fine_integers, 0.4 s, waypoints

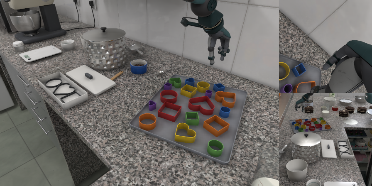R 804 -83 176, 0 -11 -99, 100 3 0, 26, tips 15 18 125, 16 76 125, 6 43 75. Base. Camera 190 -519 498, 43 71 -56, 84 -53 -3
80411,-8283,17589,21336,21933,-1246,2613,1530,1826,12465,1558,7552,12541,625,4326,7460,0,0,0

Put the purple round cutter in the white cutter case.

79937,-8102,2978,21324,21955,-1206,2619,1530,1837,12489,1558,7570,12544,626,4327,7472,1,0,0
